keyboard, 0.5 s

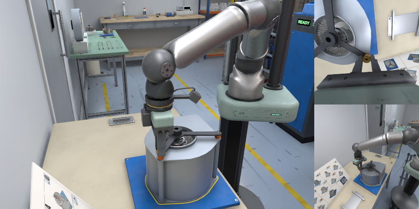R 1 387 561, 0 100 0, 17 0 -99, 24. Base. Camera 586, -1 42 91, 100 2 0

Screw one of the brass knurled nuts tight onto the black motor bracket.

> e12 x24
